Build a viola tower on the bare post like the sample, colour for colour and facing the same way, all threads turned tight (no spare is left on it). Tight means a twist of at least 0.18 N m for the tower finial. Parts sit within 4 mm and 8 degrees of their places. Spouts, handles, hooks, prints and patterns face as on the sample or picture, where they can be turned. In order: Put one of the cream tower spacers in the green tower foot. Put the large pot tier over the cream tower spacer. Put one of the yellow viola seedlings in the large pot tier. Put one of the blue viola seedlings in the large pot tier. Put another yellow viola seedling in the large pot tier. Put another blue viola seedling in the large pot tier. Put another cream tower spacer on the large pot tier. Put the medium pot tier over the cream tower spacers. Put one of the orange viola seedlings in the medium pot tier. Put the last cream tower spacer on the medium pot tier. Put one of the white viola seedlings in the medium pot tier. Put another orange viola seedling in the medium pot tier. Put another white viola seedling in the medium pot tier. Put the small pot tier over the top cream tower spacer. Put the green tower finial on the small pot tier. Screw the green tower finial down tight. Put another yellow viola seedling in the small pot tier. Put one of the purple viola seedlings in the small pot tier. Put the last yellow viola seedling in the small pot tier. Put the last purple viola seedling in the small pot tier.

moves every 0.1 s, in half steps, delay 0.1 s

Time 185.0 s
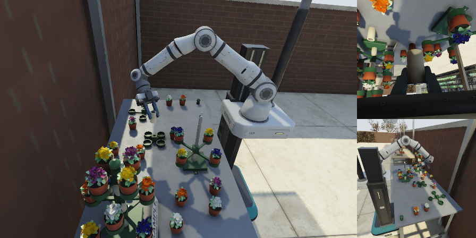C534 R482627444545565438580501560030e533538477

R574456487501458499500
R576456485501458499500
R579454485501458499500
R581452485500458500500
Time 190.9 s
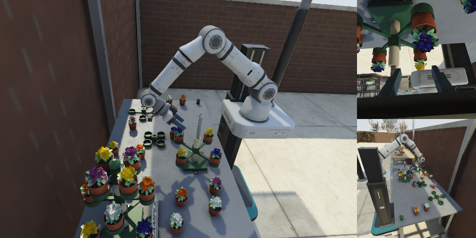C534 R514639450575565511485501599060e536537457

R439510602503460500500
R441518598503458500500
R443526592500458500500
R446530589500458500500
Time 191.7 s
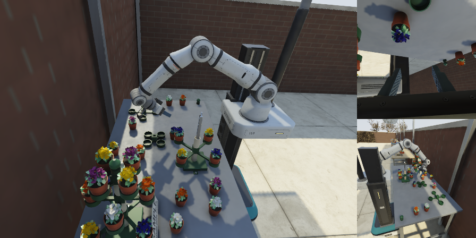C534 R491647487559565549436500577060e527549464

R450536579500458500500
R451536577500458500500
R448536577501458501500
R446538580500458503500
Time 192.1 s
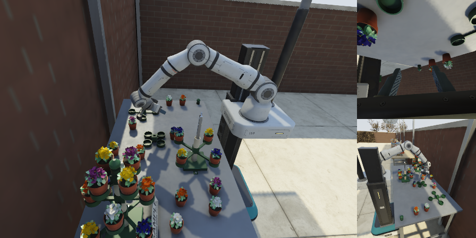C534 R480654503543564563417501556060e524554468

R442536585499458501500
R439534588500458500500
R433536591500458500500
R432536592500458500500
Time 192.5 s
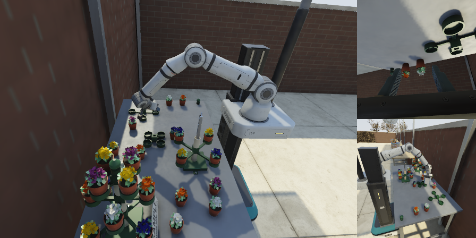C534 R468660520524564573405500531060e522558474

R432538595499462501500
R435538595499464501500
R437538589500468503500
R444536579501472501500
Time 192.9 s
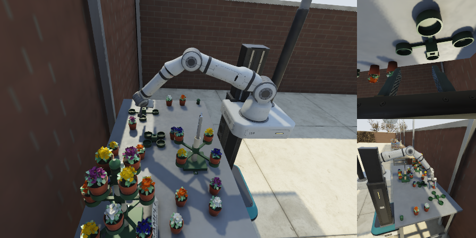C534 R455667538505564576400500506060e520566484

R456530563500480500500
R468522547500484500500
R481514526
hold
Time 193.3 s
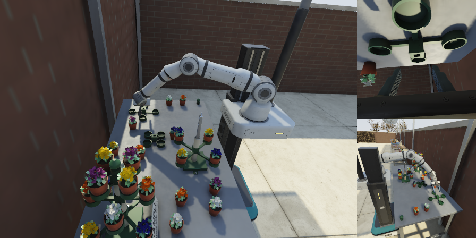C534 R446672550495564577400501493060e519574491

hold
hold
hold
R500510503
R499522510
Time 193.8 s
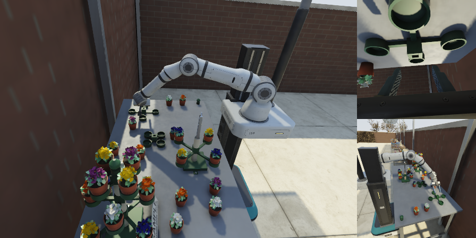C534 R446673551494564577400500493060e519575492

R499534516
R498540517
R499542518
R499540518
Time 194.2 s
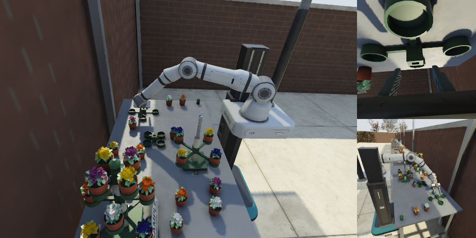C534 R446679553495564577400500493060e518581494

R499532516
R500524508499500501460
R499514504499500501460
R500506503500500500460
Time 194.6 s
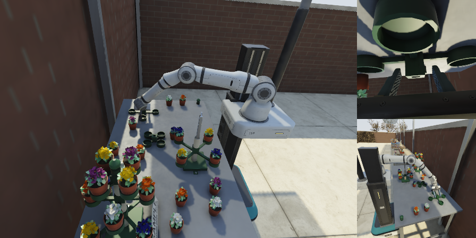C534 R445686556494564577400500493060e518588495

R500502503500500500460
R500500500500500500460
R500500500500500500462
hold
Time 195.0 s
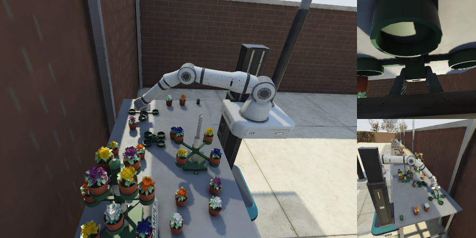C534 R445687557494564576400500493032e518589496

hold
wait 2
R500478500
R501458499
R504440493
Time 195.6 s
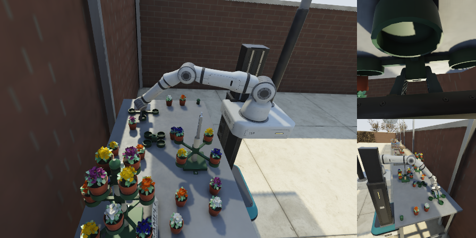C534 R445683557494564576400500493032e518585496

R512438484
R521434465
R533434446
R546434429
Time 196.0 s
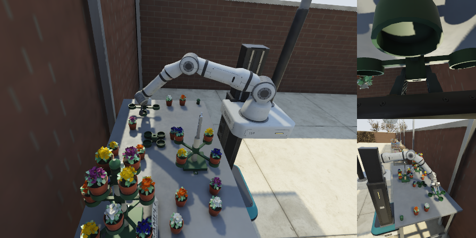C534 R449670551494564576400500492032e520570492

R553436421
R556438415
R554440414
R554442414
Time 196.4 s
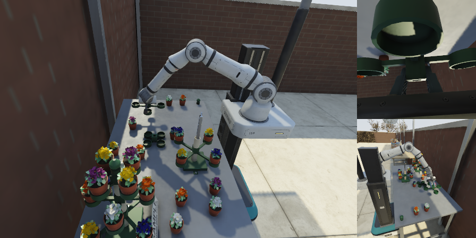C534 R459660537494564576400500492032e524555485

R556444413
R556444413
R554444411
R554446411
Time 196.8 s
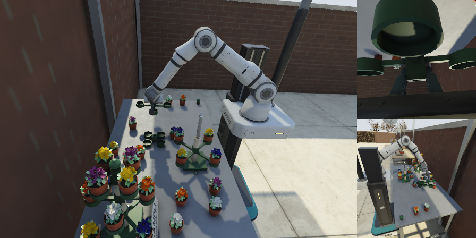C534 R470648519494564576400500492032e531540475

R555446410
R557446411
R557446411
R556446413
